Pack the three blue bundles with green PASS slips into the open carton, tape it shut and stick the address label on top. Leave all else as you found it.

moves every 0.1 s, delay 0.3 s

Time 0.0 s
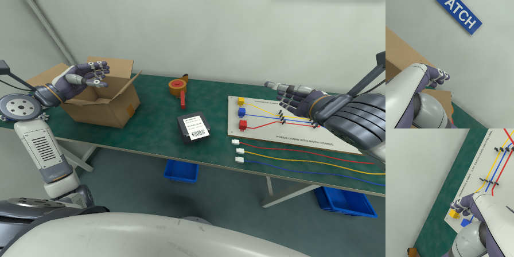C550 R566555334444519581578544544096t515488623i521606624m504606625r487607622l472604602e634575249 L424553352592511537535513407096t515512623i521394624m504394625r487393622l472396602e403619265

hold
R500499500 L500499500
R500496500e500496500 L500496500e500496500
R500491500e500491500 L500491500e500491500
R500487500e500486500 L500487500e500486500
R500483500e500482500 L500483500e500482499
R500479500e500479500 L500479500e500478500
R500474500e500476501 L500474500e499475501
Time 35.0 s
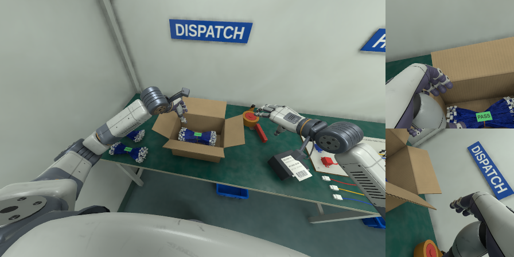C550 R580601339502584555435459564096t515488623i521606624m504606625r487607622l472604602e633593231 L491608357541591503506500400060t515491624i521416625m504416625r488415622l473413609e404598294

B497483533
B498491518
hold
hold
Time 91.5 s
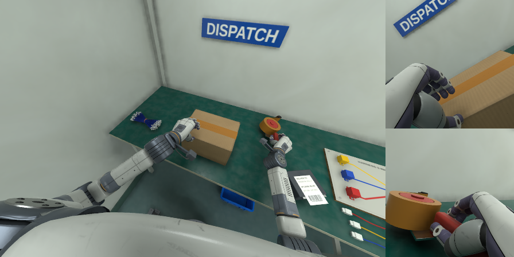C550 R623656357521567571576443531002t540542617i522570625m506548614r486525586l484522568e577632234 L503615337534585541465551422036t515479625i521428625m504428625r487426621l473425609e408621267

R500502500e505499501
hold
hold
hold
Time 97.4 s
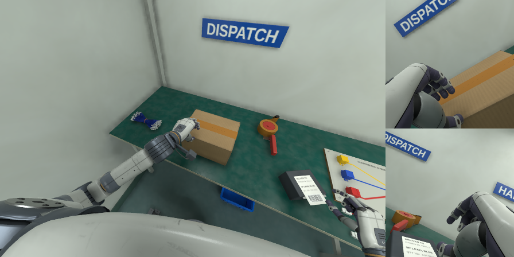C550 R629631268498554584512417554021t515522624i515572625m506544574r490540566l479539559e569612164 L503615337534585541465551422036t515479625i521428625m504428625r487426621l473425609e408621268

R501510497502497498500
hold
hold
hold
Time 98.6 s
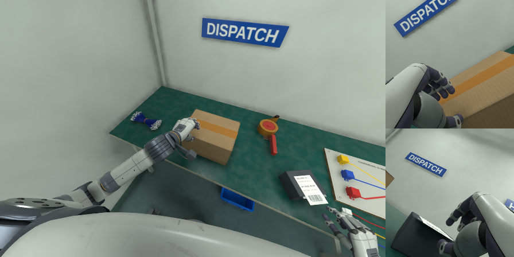C550 R629643265492547588496412547013t515527624i515566625m506544574r490540566l479539559e572618172 L503615337534585541465551422036t515479625i521428625m504428625r487426621l473425609e408621268

R498501512i501495500
R499501508t500504500i501494500
R499500505t500504500i501495500
Rt500504500i500495500
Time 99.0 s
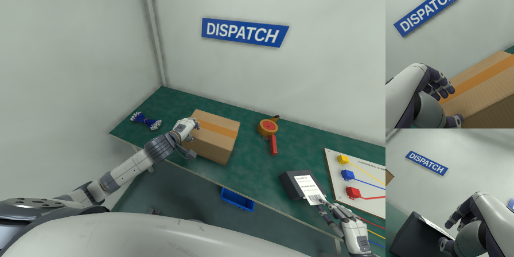C550 R628644271492547588496412547006t515531624i516560626m506544574r490540566l479539559e572620175 L503615337534585541465551422036t515479625i521428625m504428625r487426621l473425609e408621268

R500500501t499504500i500494500
Rt499504500
Rt500504500
Rt500501500
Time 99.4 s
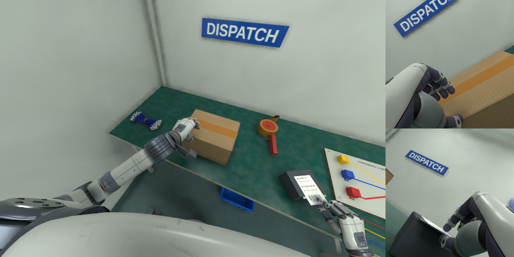C550 R628644272492547588496412547000t515536624i516554626m506544574r490540566l479539559e572621176 L503615337534585541465551422036t515479625i521428625m504428625r487426621l473425609e408621268

Rt501505498i501493498m500500499r500500499l500500499
Rt501509497i502489496m500500497r500500497l500500497
Rt501511496i502488495l501500497
R500500498m500500497r500500497
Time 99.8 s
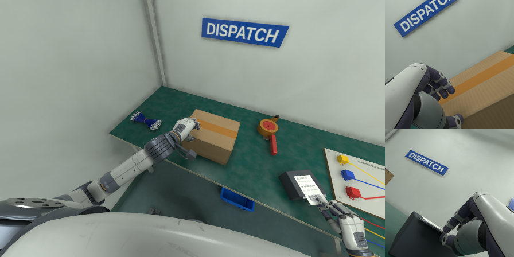C550 R628644272492547588496412547000t515537624i516552626m506544574r490540566l479539559e572621176 L503615337534585541465551422036t515479625i521428625m504428625r487426621l473425609e408621268

R501499493m500500497r500500497l501501498e501495494
R501497487t501509497m500500497l500500498
R502495481t501508497i502488495m500500497r500500497l500500498
R502492474m500500497r500500497l500500498
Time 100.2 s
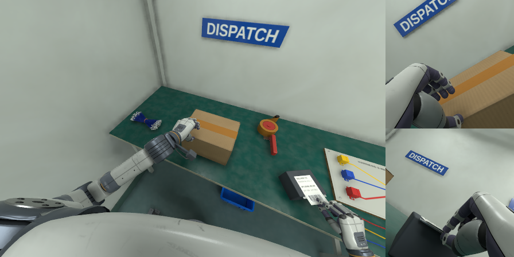C550 R628644272492547588496412547000t515539624i517552625m506544570r490540562l479540556e573621175 L503615337534585540465551422036t515479625i521428625m504428625r487426621l473425609e408621267

R502490472
R503485467i502489496m500500497r500501497l500501498
R504475459e494480475
R497465461500498498500e493475471
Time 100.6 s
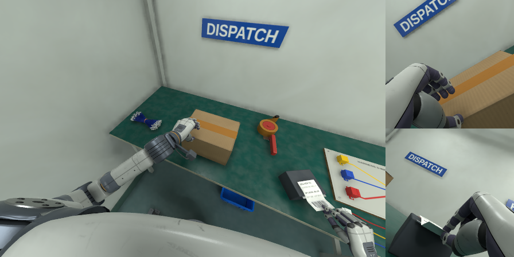C550 R629641264492547588496412547000t515540623i517550625m506544566r490540559l479540553e571618171 L503615337534585541465551422036t515479625i521428625m504428625r487426621l473425609e408622268

R481457476498494493500m500501498r499501499l500501499e491474471
R466455497497490490500e490477476
R458458512497487490500e495480481
R455464522497486493500r500502499e502484487
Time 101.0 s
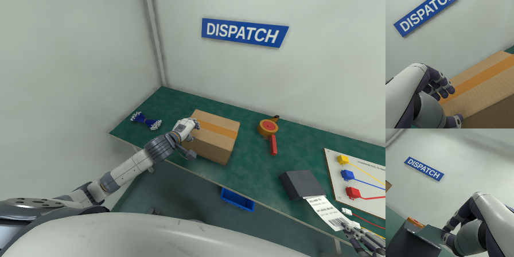C550 R627629250491548587491412548000t515539623i517550625m506544564r490541557l478541552e568609161 L503615337534585541465551422036t515479625i521428625m504428625r487426621l473425609e408622268

R455471529498485495500e505495497
R455475534499484498500e507508508
R456480539499484499500e508522520
R457484543499485501500
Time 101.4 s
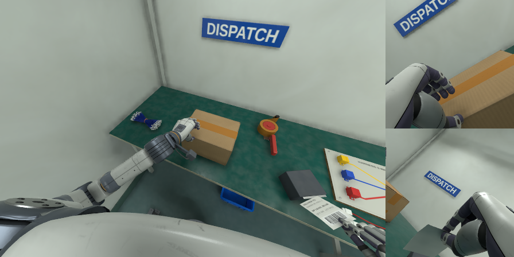C550 R610615257481554582473417548000t515539623i517550625m506545563r490543556l478542551e568603155 L503615337534585541465551422036t515479625i521428625m504428625r487426621l473425609e408621267

R459485546499485501500
R460486546499485502500
R462486547499485503500
R463486549499486503500e547512537
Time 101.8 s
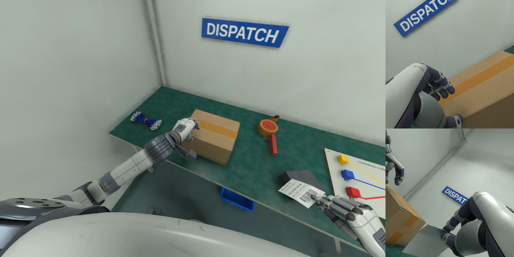C550 R592608272465555576464417543000t515539623i517550625m506545563r490543556l478542551e574610162 L503615337534585541465551422036t515479625i521428625m504428625r487426621l473425609e408621267

R464485550499486503500e550510544
R464484550499487502500e551507551
R463483550498487501500
R463483550497488500500
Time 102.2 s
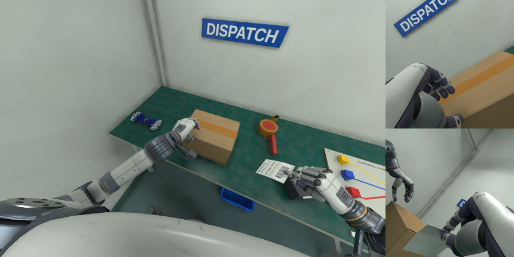C550 R577602290449554567459417537000t515539623i517550625m506545563r490543556l478542551e591614176 L503615337534585541465551422036t515479625i521428625m504428625r487426621l473425609e408622268

R462483550495488499500
R461484549495489497500
R459486548494490496500
R457490547494491495500 L499499505499503500500
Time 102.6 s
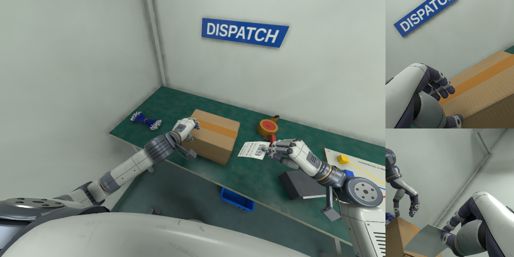C550 R561596308438557555453418532000t515539623i517550625m506545563r490543556l478542551e609615200 L503615337533585541465551422036t515479625i521428625m504428625r487426621l473425609e408622268

R455495545494492494500 L496495515496508500500
R454499544494492494500 L492493527494513499500
R455503542494493494500 L489492536493519497500e463451539
R458505538495493494500t502508497 L487493540493522495500e460441539
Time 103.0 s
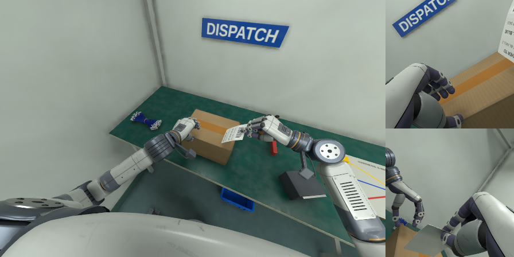C550 R545592326436565542443424531000t515539623i517550625m506545563r490543556l478542551e616611231 L502615339535586538461550422036t515479625i521428625m504428625r487426621l473425609e406619271

R465506530496495495500 L485493540494520494500
R472506524497496496500 L487494536495517493500
R479506518497497497500 L489495531497514494500e492472519
R487503511 L493496521499509495500
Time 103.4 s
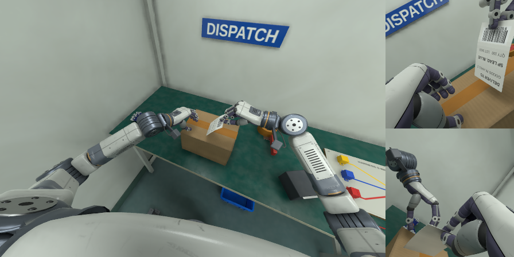C550 R529594339438572531435431531000t515539623i517550625m506545563r490543556l478542551e609610253 L499612352546587519444545430036t515479625i521428625m504428625r487426621l473425609e394600285

R495502505
hold
hold
hold
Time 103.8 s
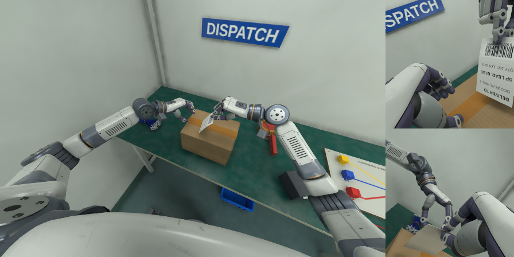C550 R523595344439575527432433531000t515539623i517549625m506545563r490543556l478542551e605609261 L496611360554584510438547437036t515479625i521428625m504428625r487426621l473425609e391592289

hold
hold
R500501501 L500501501
hold
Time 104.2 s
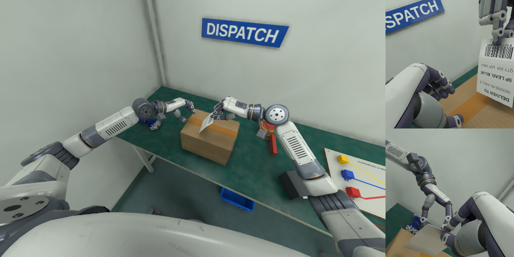C550 R523595344439575527432433531000t515539623i517549625m506545563r490543556l478542551e605609261 L496611360554584511438547437036t515479625i521428625m504428625r487426621l473425609e391593290

hold
R500501501 L501500500
R500508501499500498500 L502501499
R501516500498500496500 L504501498
R503522499498500495500 L505502497
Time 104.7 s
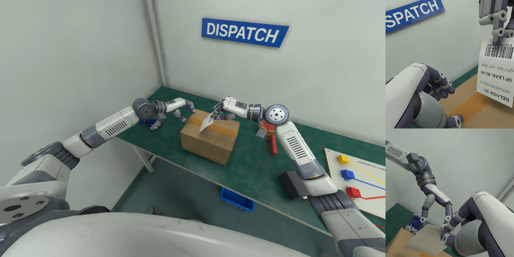C550 R523595344439574527432433531000t515539623i517549625m506545563r490543556l478542551e605609261 L496611361554584511439547437036t515479625i521428625m504428625r487426621l473425609e391593290

R505522498498500495500 L505502497
R508521496498500496500t503509497 L505503498
R509520495498500496500t501509497 L505502498
R510520495498500496500 L505502498
